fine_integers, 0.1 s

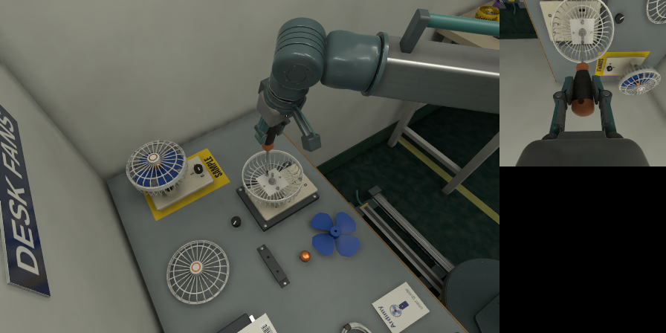R 679 657 1056, 28 1 -96, -3 100 0, 32. Base. Camera 340 892 1518, 51 -27 -82, -52 -85 -4
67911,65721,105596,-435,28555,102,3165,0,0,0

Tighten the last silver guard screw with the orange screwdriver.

68028,65463,105596,-8667,27249,1239,0,21,0,0
